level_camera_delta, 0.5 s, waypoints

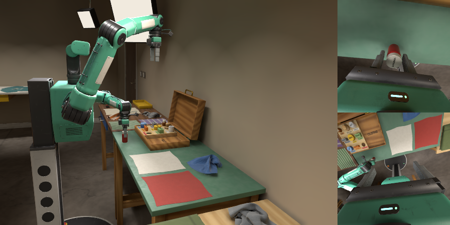R -81 43 1478, 0 100 0, 29 0 -96, 110. L -300 591 1725, 0 100 0, 29 0 -96, 52. Base. Camera 648, 1 24 97, 100 -3 0

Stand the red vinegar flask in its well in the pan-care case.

R500500500 L500500500500500500490 B500500500
